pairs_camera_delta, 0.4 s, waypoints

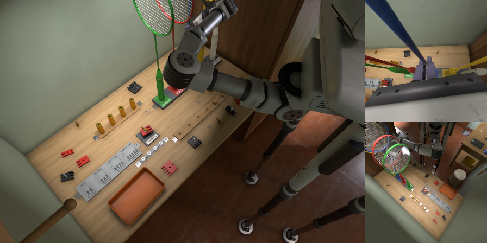R 25 -402 1120, -60 5 80, 53 -72 45, 6. Base. Camera 1092, 0 -52 -85

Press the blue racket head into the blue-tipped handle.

position x=+0 y=+4 z=+4 rotation rx=+0.0 ry=+0.1 rz=+0.0 grip=-5 | base forward=+0 left=+0 turn_left=+0.0
